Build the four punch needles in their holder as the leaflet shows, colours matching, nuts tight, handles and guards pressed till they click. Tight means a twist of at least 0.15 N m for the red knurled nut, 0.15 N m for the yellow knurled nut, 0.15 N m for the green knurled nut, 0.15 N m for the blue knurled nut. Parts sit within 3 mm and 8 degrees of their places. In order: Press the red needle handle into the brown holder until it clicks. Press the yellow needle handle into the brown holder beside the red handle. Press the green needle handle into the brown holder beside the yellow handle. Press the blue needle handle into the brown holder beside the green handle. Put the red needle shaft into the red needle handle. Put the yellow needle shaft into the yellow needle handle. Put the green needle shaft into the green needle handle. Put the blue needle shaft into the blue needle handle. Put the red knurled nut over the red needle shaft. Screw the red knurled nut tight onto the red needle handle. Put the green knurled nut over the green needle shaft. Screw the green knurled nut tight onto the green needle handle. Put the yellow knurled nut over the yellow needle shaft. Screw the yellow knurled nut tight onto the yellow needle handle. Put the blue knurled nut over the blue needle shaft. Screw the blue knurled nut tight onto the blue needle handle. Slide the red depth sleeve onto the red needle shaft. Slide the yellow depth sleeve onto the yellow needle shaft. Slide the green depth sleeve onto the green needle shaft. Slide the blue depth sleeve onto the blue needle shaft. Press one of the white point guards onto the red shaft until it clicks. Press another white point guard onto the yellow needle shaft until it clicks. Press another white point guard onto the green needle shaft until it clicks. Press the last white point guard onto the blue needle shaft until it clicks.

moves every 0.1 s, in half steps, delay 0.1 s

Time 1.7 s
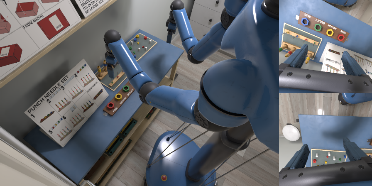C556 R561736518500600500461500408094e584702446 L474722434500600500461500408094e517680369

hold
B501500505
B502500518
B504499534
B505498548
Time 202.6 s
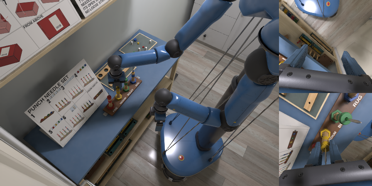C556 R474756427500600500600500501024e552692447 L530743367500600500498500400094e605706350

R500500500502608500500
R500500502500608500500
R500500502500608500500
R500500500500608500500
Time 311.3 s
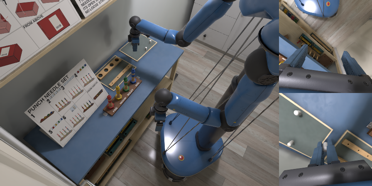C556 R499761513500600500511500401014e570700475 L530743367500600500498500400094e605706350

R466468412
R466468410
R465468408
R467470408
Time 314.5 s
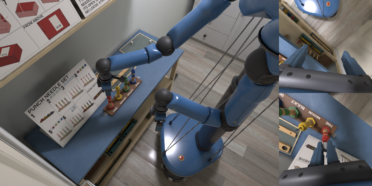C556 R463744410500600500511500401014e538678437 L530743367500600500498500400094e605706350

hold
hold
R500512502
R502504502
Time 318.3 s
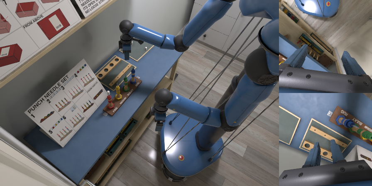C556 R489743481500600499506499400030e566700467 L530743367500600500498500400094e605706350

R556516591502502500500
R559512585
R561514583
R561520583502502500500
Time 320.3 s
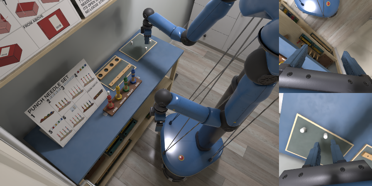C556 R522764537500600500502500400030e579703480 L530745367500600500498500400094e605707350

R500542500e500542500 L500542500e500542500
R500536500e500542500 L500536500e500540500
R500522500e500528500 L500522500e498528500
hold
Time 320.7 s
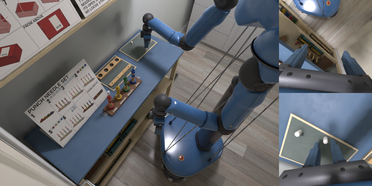C556 R522773537500600500502500400030e579712480 L530754367500600500498500400094e605717350

hold
hold
hold
R502520500
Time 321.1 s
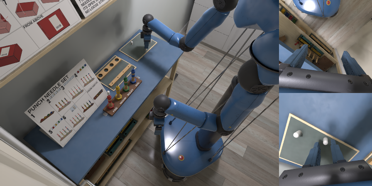C556 R522774537500600500502500400030e579714480 L530755367500600500498500400094e605718350

R502538500
R500538498
R500530500
R500516500
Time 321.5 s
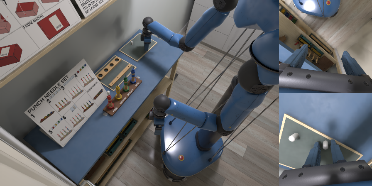C556 R522780537500600500502500400030e579714481 L530755367500600500498500400094e605718350

hold
hold
R502500500500502500470
hold
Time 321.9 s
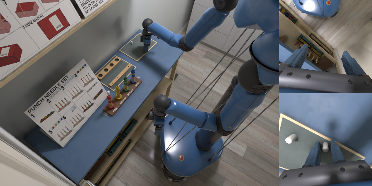C556 R522782537500600500502500400030e579714481 L530755367500600500498500400094e605718350

R500500500500500500500
hold
hold
hold
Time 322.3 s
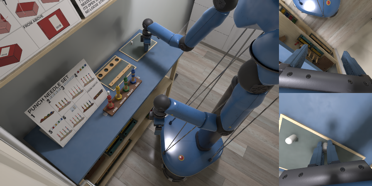C556 R522782537500600500502500400014e579714481 L530755367500600500498500400094e605718350

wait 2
R500494500 L500494500
R500482500e500484500 L500482500e500484500
R500466498e500466500 L500466500e500466500
R500456500e500458500 L500456500e500458500
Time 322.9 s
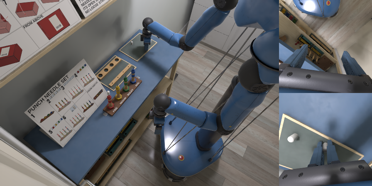C556 R522779537500600500502500400014e579712481 L530752367500600500498500400094e604717350

R502456500e500460500 L502456498e500460500
R502462500e500460500 L502464500e502460500
R500478500e500468500 L500478500e502468500
hold
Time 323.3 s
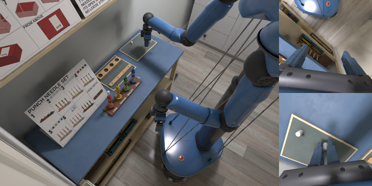C556 R522770537500600500502500400014e579703481 L530743367500600500498500400094e605708350

hold
R500498500
hold
hold
R489488476
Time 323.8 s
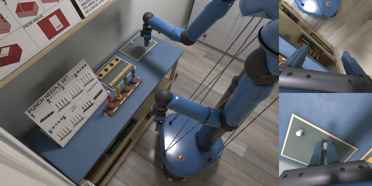C556 R522770537500600500502500400014e579701481 L530743367500600500498500400094e605706350

R479476451
R471468431
R465462420
R461460416
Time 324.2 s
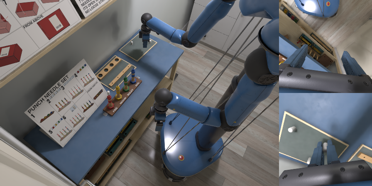C556 R518766527500600500502500400014e580703476 L530743367500600500498500400094e605706350

R461462416
R461460416
R461460416
R461460416
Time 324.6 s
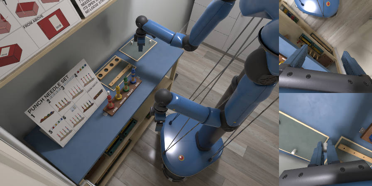C556 R509757509500600501502501400014e580704471 L530743367500600500498500400094e605706350

R461460416
R461460416
R460462415
R460464413
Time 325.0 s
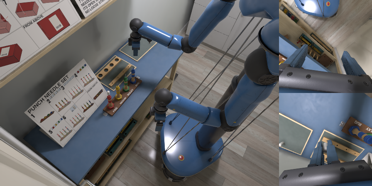C556 R501748490500600501502501400014e576703467 L530743367500600500498500400094e605706350

R462464414
R462466414
R462470412
R462472410
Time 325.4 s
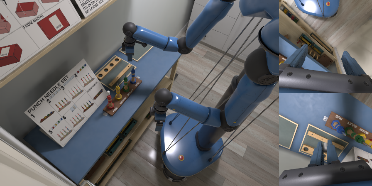C556 R492740470500600500502500400014e569701463 L530743367500600500498500400094e605706350

R462476410
R465484408
R465492406
R467500406
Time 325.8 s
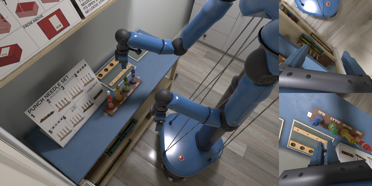C556 R483735450500600500502500400014e560697456 L530743367500600500498500400094e605706350

R471506409
R476508424
R484508445
R490506470
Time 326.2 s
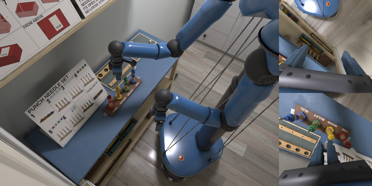C556 R476736430500600501502501400014e553692448 L530743367500600500498500400094e605706350

hold
hold
hold
hold
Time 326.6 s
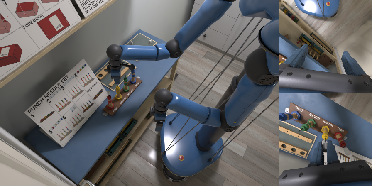C556 R475737427500600500502500400014e551691447 L530743367500600500498500400094e605706350

hold
R500508500
R500520502
R500526502
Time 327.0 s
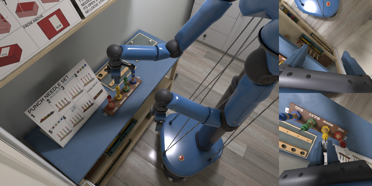C556 R475738427500600500502500400014e552691447 L530743367500600500498500400094e605706350

R500528500
R502526500
R500522500
R500518500
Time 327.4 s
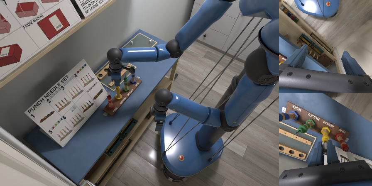C556 R475744427500600500502500400014e552692447 L530743367500600500498500400094e605706350

R502520500
hold
hold
R502512502
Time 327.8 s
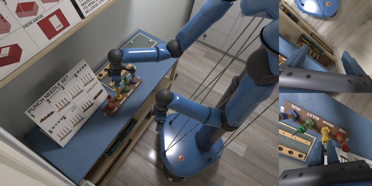C556 R475745427499600500502500400014e552692447 L530743367500600500498500400094e605706350

R502506502
R502498500
R502492500
hold
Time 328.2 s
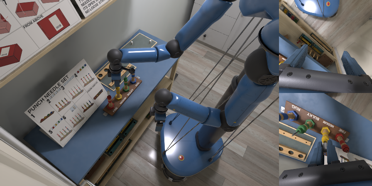C556 R475745427500600500502500400014e552692447 L530743367500600500498500400094e605706350

hold
hold
R502492500500500500516
hold
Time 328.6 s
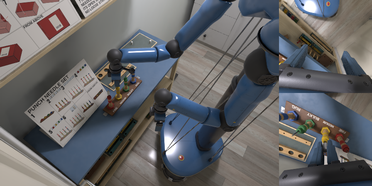C556 R475745427500600500502500400014e552692447 L529743367500600500498500400094e605706350

hold
R502492500
hold
hold
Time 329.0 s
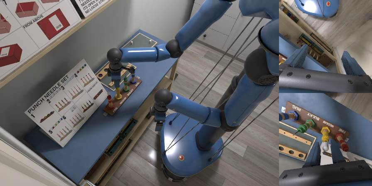C556 R475743427500600500502500400030e552692447 L530743367500600500498500400094e605706350

hold
hold
hold
hold
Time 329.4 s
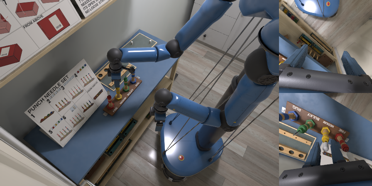C556 R475744427500600500502500400030e552692447 L530743367500600500498500400094e605706350

hold
hold
R500474500500502500500
R499450504500506500500
R502448527500506500500
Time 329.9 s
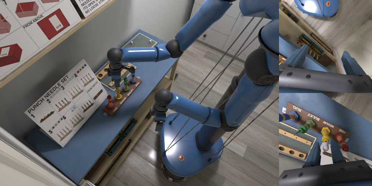C556 R475741427500600500501500400030e552692447 L530743367500600500498500400094e605706350

R509460552500506500500
R513480579500510500500
R516498597500510500500
R518510604500510500500
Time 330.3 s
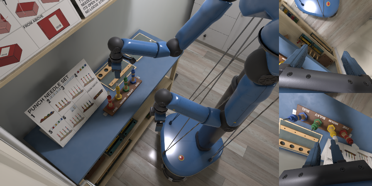C556 R477733437500600500495500400030e553693451 L530743367500600500498500400094e605706350

R518518602500510498500
R516524599500510498500
R516526599502512500500
R518526598502512500500
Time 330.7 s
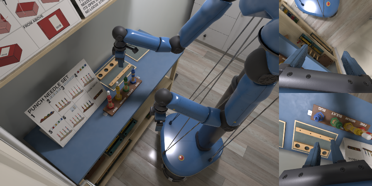C556 R481736461500600499487499401030e558696460 L530743367500600500498500400094e605706350

R516524599500510500500
R516526599500510500500
R516526599502510500500
R518526602502510500500
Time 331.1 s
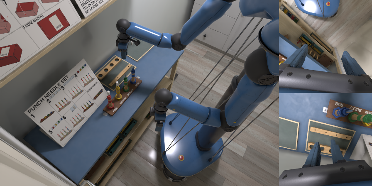C556 R484742483500600499479499402030e562698468 L530743367500600500498500400094e605706350

R516524599502510500500
R516524599502512500500
R516522599500512500500
R514522601500510500500
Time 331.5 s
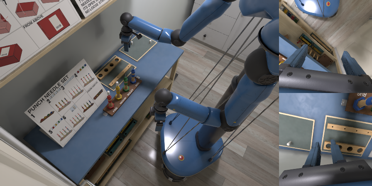C556 R488748505500600500471500404030e562697475 L530743367500600500498500400094e605706350

R514522601502510500500
R514522601502510500500
R514526599502510500500
R513528597502510500500
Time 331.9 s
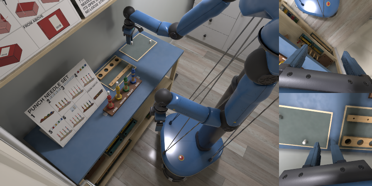C556 R492753528500600499463499407030e559693485 L530743367500600500498500400094e605706350

R511530594500510500500
R507526578500508500500
R504522557502506500500
R502512531502504500500
